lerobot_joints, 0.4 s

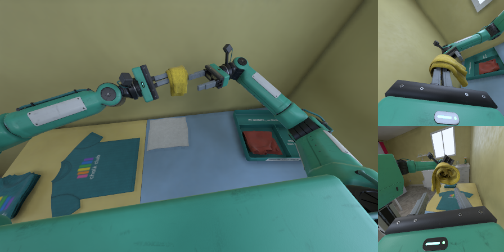R joints 55 40 -46 93 146 -72 110, 565 -98 439, -32 95 -2, 95 32 1, 68. L joints 77 48 -81 120 125 -1 88, 552 -9 478, 31 -95 6, -61 -25 -76, 4. Torso joints 703. Base. Head -8 52. Camera 130 -11 726, 61 -8 -79, -14 -99 0
{"right_j1.pos": 55.4, "right_j2.pos": 40.1, "right_j3.pos": -46.1, "right_j4.pos": 92.6, "right_j5.pos": 145.7, "right_j6.pos": -72.4, "right_j7.pos": 110.0, "right_grip.pos": 62, "left_j1.pos": 77.5, "left_j2.pos": 47.8, "left_j3.pos": -80.9, "left_j4.pos": 120.3, "left_j5.pos": 124.8, "left_j6.pos": -0.7, "left_j7.pos": 88.4, "left_grip.pos": 3, "t1.pos": 702.7, "forward.pos": 0.0, "left.pos": 0.0, "turn_left.pos": 0.0, "pan.pos": -7.9, "tilt.pos": 52.0}

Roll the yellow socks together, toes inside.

{"right_j1.pos": 62.2, "right_j2.pos": 42.4, "right_j3.pos": -49.8, "right_j4.pos": 91.9, "right_j5.pos": 137.7, "right_j6.pos": -75.1, "right_j7.pos": 114.0, "right_grip.pos": 67, "left_j1.pos": 84.3, "left_j2.pos": 46.5, "left_j3.pos": -90.8, "left_j4.pos": 118.8, "left_j5.pos": 130.5, "left_j6.pos": 0.9, "left_j7.pos": 94.7, "left_grip.pos": 0, "t1.pos": 702.7, "forward.pos": 0.0, "left.pos": 0.0, "turn_left.pos": 0.0, "pan.pos": -7.9, "tilt.pos": 51.9}
